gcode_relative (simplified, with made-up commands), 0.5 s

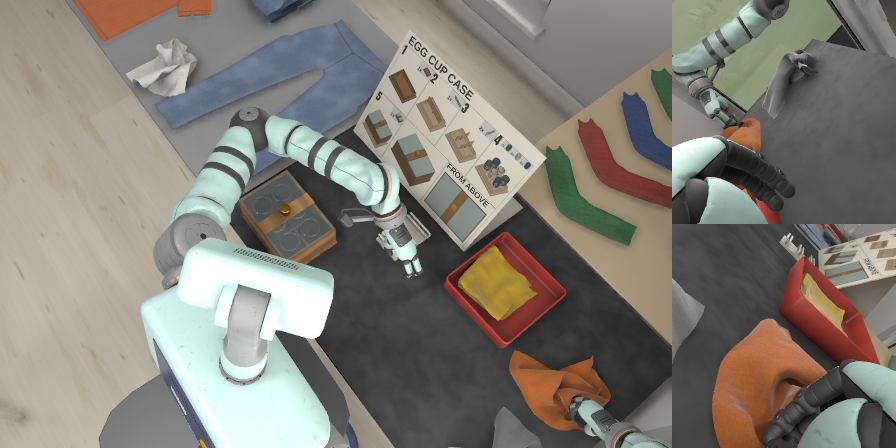R 559 -381 26, 1 3 -100, 25 97 3, 0, tips 12 40 101, 17 45 104, 4 45 103. L 442 61 128, 0 -4 -100, -6 100 -4, 44, tips 13 -11 105, 18 -68 105, 4 -68 106. Base. Camera 87 -228 1228, 24 36 -90, 82 -57 0

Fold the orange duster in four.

T1 G91 G1 X0.2 Y13.1 Z47.1 A-0.1 B0.1 C-2.6 S0.0
T1 M100 (thumb) 0.3 1.5 -0.5
T1 M100 (middle) 0.0 -1.3 -0.5
T2 G91 G1 X0.0 Y0.0 Z0.0 A0.0 B0.0 C0.0 S44.6
